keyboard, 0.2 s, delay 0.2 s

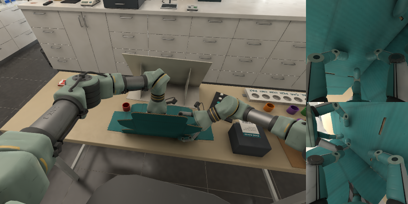R 117 571 387, -81 59 -3, 53 70 -48, 64, tips 0 -42 144, 33 19 144, -36 20 144. L 15 599 436, -3 98 -20, 80 -10 -59, 45, tips 0 30 133, 26 -15 133, -26 -15 133. Base. Camera 611, 0 71 70, 100 0 0

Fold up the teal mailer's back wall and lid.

R> r2 z25 index 2 1 -1 L> a1 f3 x1
